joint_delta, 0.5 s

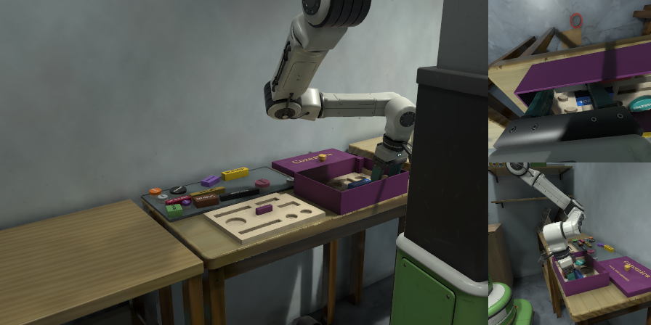R joints -4 49 103 102 -36 -93 -116, 544 -318 33, 22 4 -98, -22 98 -1, 65. Torso joints 483. Base. Camera -523 523 535, 89 -33 -31, -36 -93 -2

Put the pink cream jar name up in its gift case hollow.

R404565515605433487555500 B500500500
